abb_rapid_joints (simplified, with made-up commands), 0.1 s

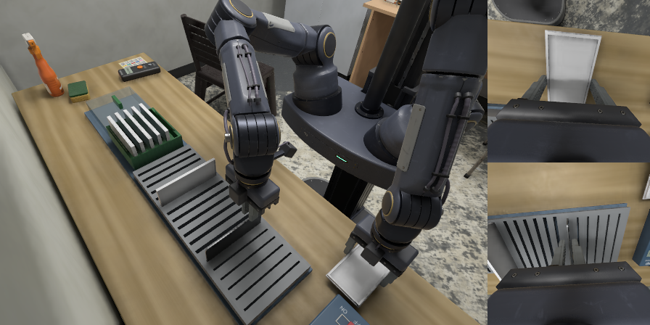R joints -8 68 46 67 -60 80 59, 532 59 914, 0 0 -100, 0 100 0, 13. L joints -27 42 -53 119 28 29 -41, 383 289 830, 0 0 -100, 1 100 0, 85. Torso joints 507. Base. Camera 777 316 1449, -45 -52 -73, -77 64 2
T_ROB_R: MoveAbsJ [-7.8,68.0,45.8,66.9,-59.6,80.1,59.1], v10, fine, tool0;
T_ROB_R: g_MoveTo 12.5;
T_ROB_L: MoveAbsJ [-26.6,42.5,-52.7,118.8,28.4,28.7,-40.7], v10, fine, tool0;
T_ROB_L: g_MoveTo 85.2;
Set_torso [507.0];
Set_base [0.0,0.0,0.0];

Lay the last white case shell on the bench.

T_ROB_R: MoveAbsJ [-7.6,68.8,45.1,67.4,-60.0,78.8,59.4], v50, fine, tool0;
T_ROB_L: MoveAbsJ [-24.5,43.5,-50.5,119.0,29.4,26.7,-41.7], v100, fine, tool0;
T_ROB_L: g_MoveTo 79.2;
Set_base [0.0,-0.1,0.0];
